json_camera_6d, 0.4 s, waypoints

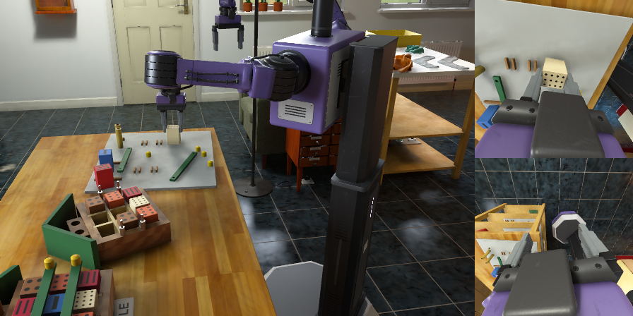R -37 -451 1724, 0 91 42, 94 -15 32, 94. L -223 -104 1480, 0 91 42, 100 0 1, 44. Base. Camera 596, 0 -91 -42
{"right": {"position": [-0.037, -0.451, 1.724], "rotation": [-0.354, -0.393, 0.848, 0.935, -0.146, 0.323], "gripper": 0.094}, "left": {"position": [-0.223, -0.104, 1.480], "rotation": [-0.015, -0.420, 0.907, 1.000, -0.005, 0.015], "gripper": 0.044}, "base": [0.000, 0.000, 0.000]}

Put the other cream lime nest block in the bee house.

{"right": {"position": [-0.037, -0.451, 1.724], "rotation": [-0.355, -0.393, 0.848, 0.935, -0.146, 0.323], "gripper": 0.094}, "left": {"position": [-0.223, -0.136, 1.459], "rotation": [0.002, -0.420, 0.907, 1.000, 0.003, -0.001], "gripper": 0.039}, "base": [0.000, 0.000, 0.000]}
